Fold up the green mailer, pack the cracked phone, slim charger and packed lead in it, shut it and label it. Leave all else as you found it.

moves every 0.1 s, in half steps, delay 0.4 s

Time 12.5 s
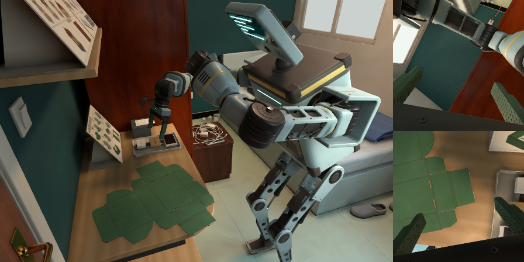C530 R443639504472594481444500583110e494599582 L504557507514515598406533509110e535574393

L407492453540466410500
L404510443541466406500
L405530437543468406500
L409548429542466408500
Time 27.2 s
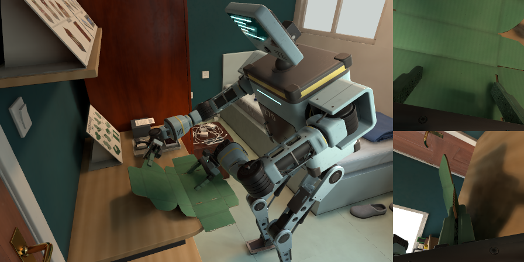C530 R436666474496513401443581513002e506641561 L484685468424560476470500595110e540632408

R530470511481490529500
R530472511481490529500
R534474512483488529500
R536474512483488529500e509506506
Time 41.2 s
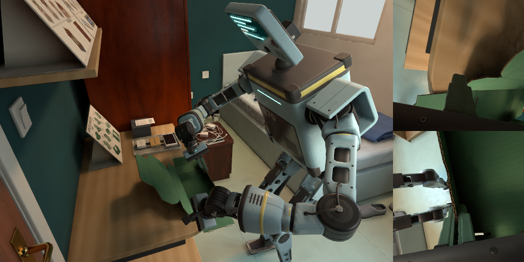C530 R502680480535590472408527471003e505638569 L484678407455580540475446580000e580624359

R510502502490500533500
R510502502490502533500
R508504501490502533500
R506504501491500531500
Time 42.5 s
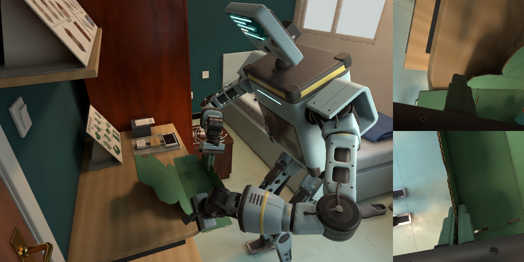C530 R505680481486589457408472472003e513641581 L484678407455580540475446580000e580624359

L515474551512496510500
L543452544522492516500
L545450555518494511500
L527456566
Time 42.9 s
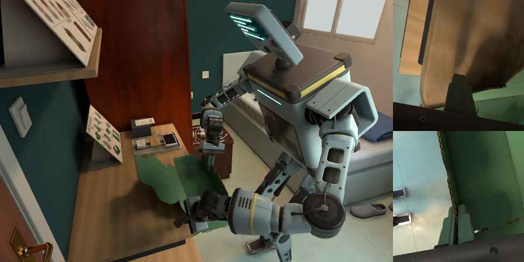C530 R505680481486589457408472472003e513641581 L477684412457580542476445580000e572628365

L507474578e475504514
L490496581
L472520568
L460536552
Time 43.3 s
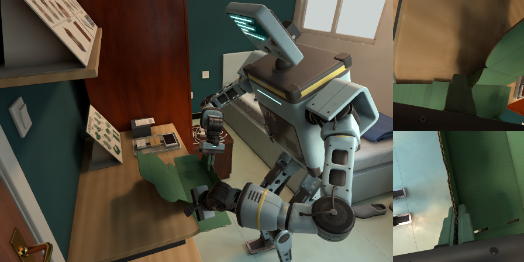C530 R505680481486589457408472473003e513641581 L483676421449571548478435573000e580629362

L466534531
L486516508
L520482479
L548458458
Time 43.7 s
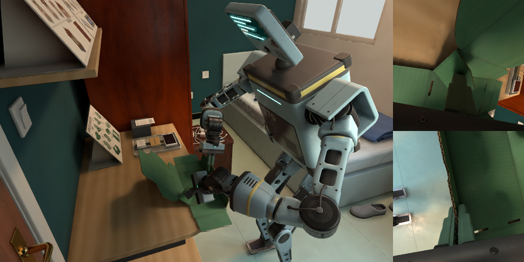C530 R505680481486589457408472473003e513641581 L481674437449571548478435572000e572632367

L560464448
L568486449
L576498450e575470452
L584500450e581462453
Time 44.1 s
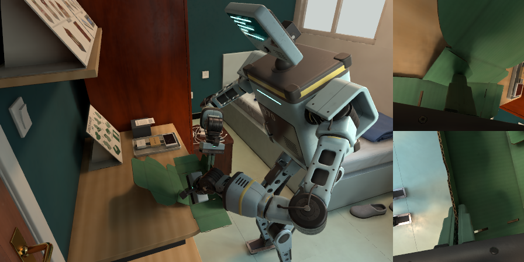C530 R505680481486589457408472473003e513641581 L479677440449571549478434572000e570634370

L590504451
L595510454
L599514469
L601518489
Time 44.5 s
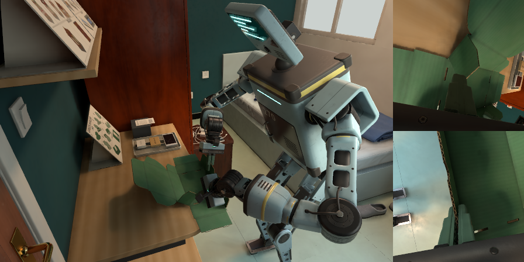C530 R505680481486589457408472473003e513641581 L496672428449571548478435572000e590625357

L589524515
L564528540
L525520555
L486504556
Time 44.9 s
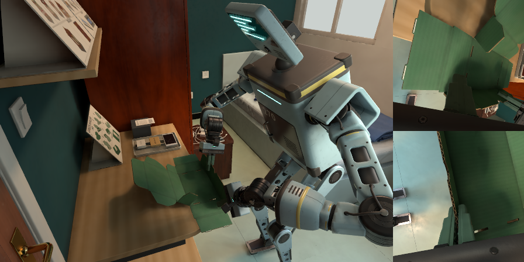C530 R505680481486589457408472473003e513641581 L514674420449571548478435573000e605619352

L450488532
L428480508e439516510
L423478513
L429482532
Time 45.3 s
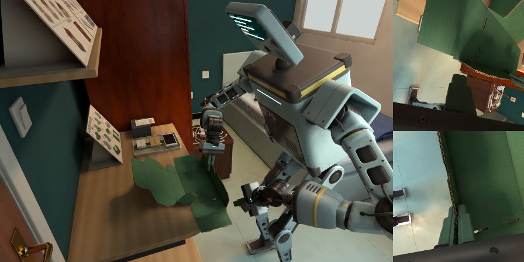C530 R505680481486589457408472473003e513641581 L528679427449571548478435573000e612620352

L448488552
L468494566
L496502572
L517510566
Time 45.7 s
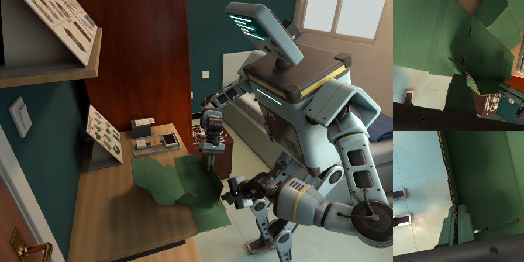C530 R505680481485589457408472473003e513641581 L515675432449571549478435573000e600626355

L521510544
L512504514
L493496472
L476490437e510456465
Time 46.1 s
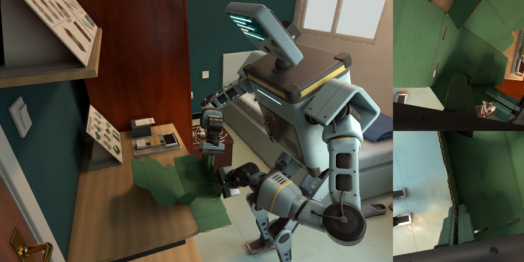C530 R505680481486589457408472473003e513641581 L507674445449571548478435573000e588635363

L491492421e528446456
L520500422
L554506432
L575512440
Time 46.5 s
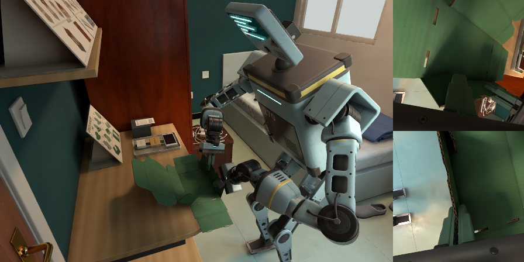C530 R505680481486589457408472472003e513641581 L509675448449571548478435573000e588638364

L578522436
L571532431
L559546427
L545560429
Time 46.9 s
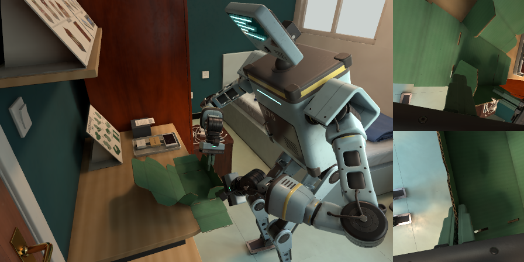C530 R505680481486589457408472472003e513641581 L513675432449571548478435572000e599627355

L513570451
L479570478
L453546502
L441510510e454530510
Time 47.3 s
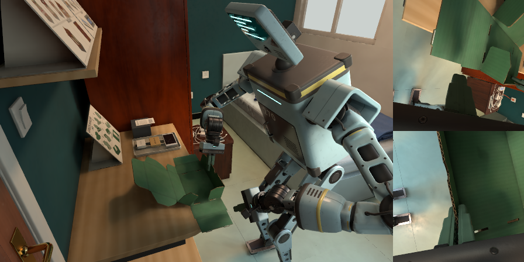C530 R505680481486589457408472472003e513641581 L529681418449571548478435573000e615614350

L457462513500500500500
L480428513
L487424516
L486438522
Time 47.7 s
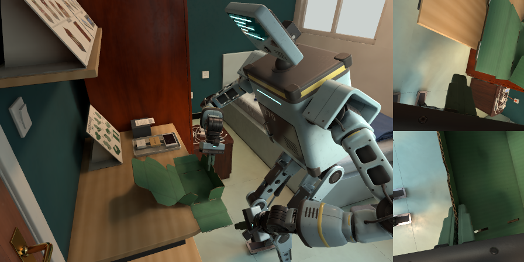C530 R505680481486589457408472472003e513641581 L526694412449571549478434572000e613619352

L483444526
L480444531
L471444550
L462444564
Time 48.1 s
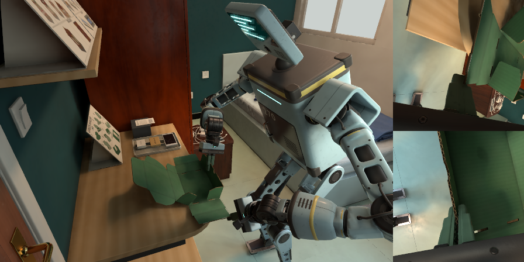C530 R505680481485589457408472474003e514641581 L520683415449571549478434572000e610617351

L471464548
L486488520
hold
hold
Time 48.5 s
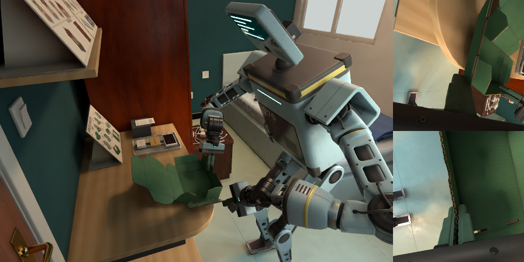C530 R505680481484589458408471474003e514641581 L516671422449571549478435572000e605618351

L481494539
L460490576e425542534
L459498584
L471508562
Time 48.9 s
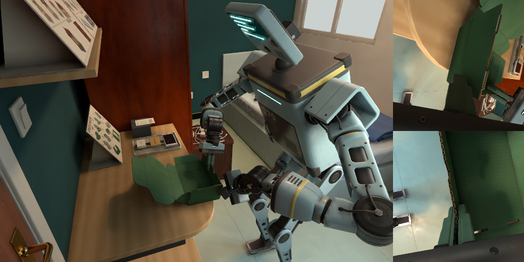C530 R505680481485589457408472474003e514641582 L512666428449571549478435572000e599621353

L498500500
L520490445
L531498428
L529510438
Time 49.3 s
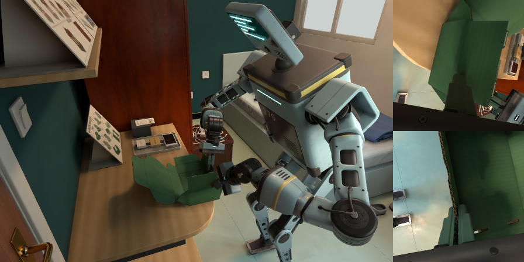C530 R505680481485589457408472474003e514641582 L506665440449571549478434572000e588628358

L528516444
L529516448
L547516464496506497500
L562514482491514494500
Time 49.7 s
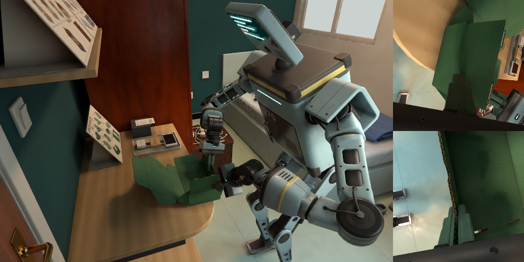C530 R505680481486589457408472473003e514641582 L509665434449571549478434572000e593624355

L556510494487522494500
L543508499485526495500
L533502506483530495500
L527498517481530495500
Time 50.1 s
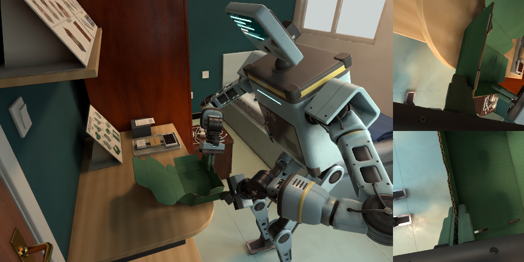C530 R505680481486589456408472473003e513641582 L517668423450572549479435573000e605617351

L518494525480530497500e463504504
L507492528482532499530
L501490531482532499500
L497490530482532499500
